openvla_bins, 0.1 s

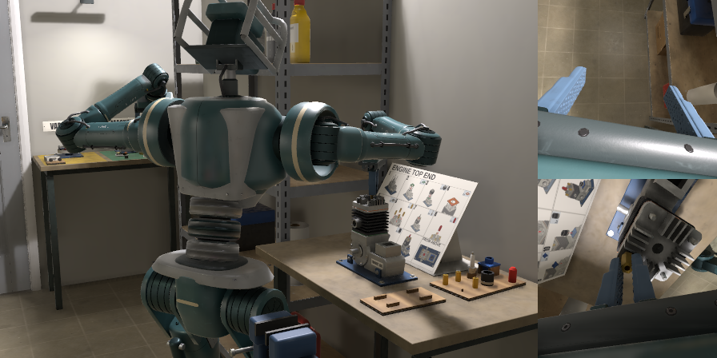R 315 34 1860, 0 98 19, -39 17 -91, 12. L -376 -184 2026, -16 61 77, 97 -5 24, 95. Base. Camera 612, -1 -98 -18

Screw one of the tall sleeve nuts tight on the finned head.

128 128 128 129 164 135 52 128 128 128 128 128 128 220 128 128 128
